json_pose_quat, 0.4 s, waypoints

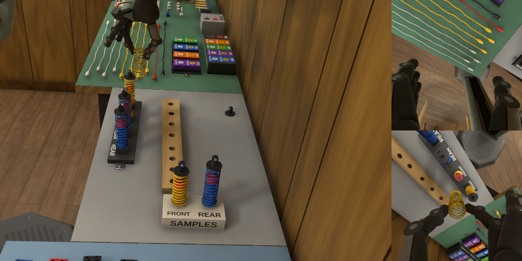R 410 -134 1035, -1 4 -100, -53 84 4, 25, tips 0 -22 145, 23 87 141, 0 21 147, -23 87 140. L 445 275 1079, 0 0 -100, 0 -100 0, 126, tips 0 76 145, 23 -74 147, 0 -74 147, -23 -74 147. Base. Camera 52 -1052 1451, 43 72 -55, 88 -46 8
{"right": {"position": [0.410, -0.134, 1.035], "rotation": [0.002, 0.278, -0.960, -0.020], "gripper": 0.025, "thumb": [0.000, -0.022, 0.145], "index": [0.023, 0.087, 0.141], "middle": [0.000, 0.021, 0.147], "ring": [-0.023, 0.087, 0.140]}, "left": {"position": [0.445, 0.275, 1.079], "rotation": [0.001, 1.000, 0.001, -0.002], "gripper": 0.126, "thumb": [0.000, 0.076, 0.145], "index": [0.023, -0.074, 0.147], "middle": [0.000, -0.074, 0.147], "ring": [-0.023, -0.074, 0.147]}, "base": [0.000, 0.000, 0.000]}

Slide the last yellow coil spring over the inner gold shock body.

{"right": {"position": [0.375, -0.136, 0.998], "rotation": [0.008, 0.279, -0.960, -0.021], "gripper": 0.011, "thumb": [0.000, -0.017, 0.144], "middle": [0.000, 0.013, 0.145]}, "left": {"position": [0.446, 0.276, 1.079], "rotation": [0.000, 1.000, 0.001, -0.001]}}
